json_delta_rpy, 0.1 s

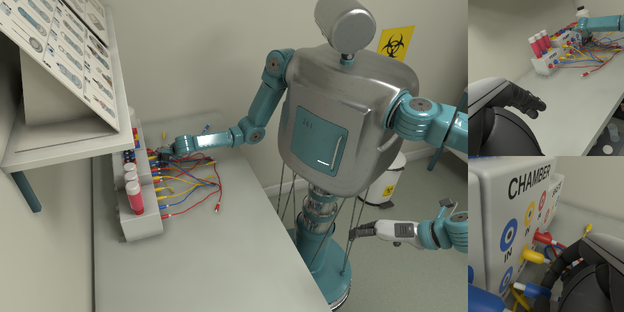R 444 -533 32, 43 -21 -88, -44 -90 0, 2, tips 17 34 107, 20 57 108, 7 45 62. L 292 327 250, -18 -34 -92, -64 75 -15, 96, tips 15 12 123, 21 -106 124, 4 -106 125. Base. Camera 923 486 978, -51 -58 -64, -75 66 0

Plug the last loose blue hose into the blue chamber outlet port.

{"right": {"grip": 0.00}}
